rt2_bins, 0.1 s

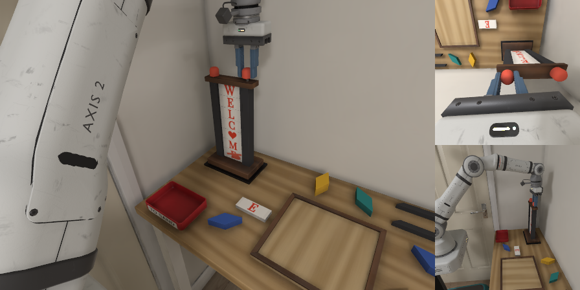R 691 115 334, 0 0 -100, 3 100 0, 27. Base. Camera 113 -180 526, 68 49 -54, 54 -84 -8

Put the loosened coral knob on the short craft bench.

0 128 128 133 128 128 128 255 128 128 128
